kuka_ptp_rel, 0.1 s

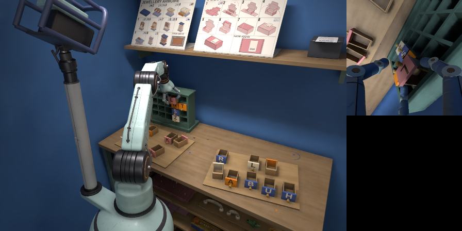R joints -27 45 52 -13 60 30, 662 299 260, 35 2 -93, 93 3 36, 71, tips 0 -43 146, 38 22 146, -38 22 146. Torso joints 307. Base. Camera -458 -532 871, 71 52 -47, 56 -82 -6

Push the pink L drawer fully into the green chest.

PTP_REL {A1 -0.30, A2 -1.71, A3 3.12, A4 -0.34, A5 -1.29, A6 0.73}
GRIP(70.7)
